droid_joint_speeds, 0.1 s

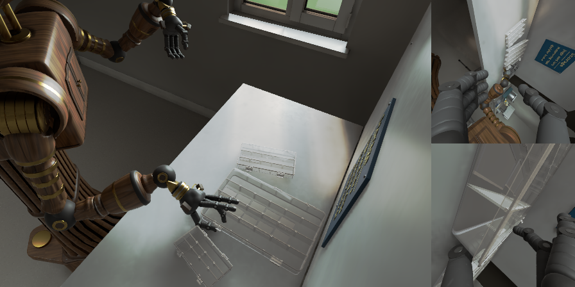R joints -9 15 115 -36 -66 25, 527 -452 36, 62 -65 -45, 65 9 75, 30, tips 0 -23 145, 23 94 136, 0 25 147, -23 94 136. L joints 31 33 110 -87 99 -17, 532 193 291, 14 -82 -55, 46 -44 77, 54, tips 0 37 145, 23 -35 146, 0 -35 146, -23 -35 146. Torso joints 786. Camera 413 -896 945, 16 65 -75, 97 -23 0

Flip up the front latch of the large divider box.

[0.02, -0.03, -0.02, -0.05, -0.04, -0.28, 0.88, 0.000, 0.000, 0.000, 0.000, -0.022, 0.006, 0.000, 0.000, 0.000, 0.000, -0.022, 0.005, 0.00, 0.00, 0.01, 0.00, 0.00, 0.01, 0.57, 0.000, 0.000, 0.000, 0.000, 0.000, 0.000, 0.000, 0.000, 0.000, 0.000, 0.000, 0.000, 0.000]
